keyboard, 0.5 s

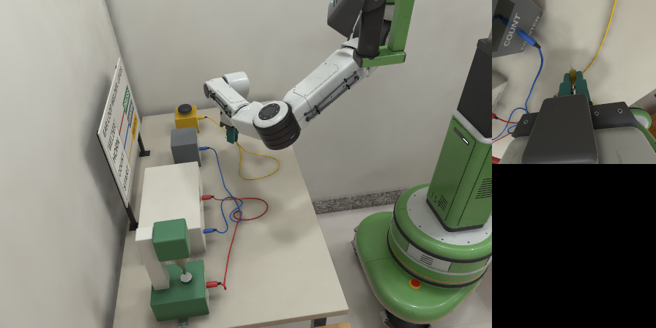R -105 834 1124, -14 99 9, 54 0 84, 11. Base. Camera 910, -4 65 76, 100 7 0

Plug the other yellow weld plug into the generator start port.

> a29 r3 s130 q27 x11
